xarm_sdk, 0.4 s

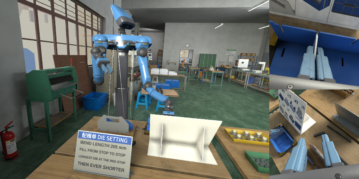R 620 -58 1357, 55 55 -63, 71 -71 0, 32. L 604 425 926, 74 -14 -66, -18 -98 0, 7. Base. Camera 1745 104 1484, -97 3 -22, 2 100 4
right.set_servo_cartesian([619.8, -57.7, 1356.9, -179.9, -50.6, 44.9])
right.set_gripper_position(287)
left.set_servo_cartesian([604.1, 424.5, 926.2, -179.6, -48.6, -10.9])
left.set_gripper_position(60)
base.move(0.0, 0.0, 0.0)

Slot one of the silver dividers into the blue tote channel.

right.set_servo_cartesian([620.2, -57.7, 1356.9, -179.9, -50.6, 44.9])
left.set_servo_cartesian([604.4, 424.4, 925.8, -179.6, -48.6, -10.9])
left.set_gripper_position(205)
base.move(0.1, 0.1, 0.0)
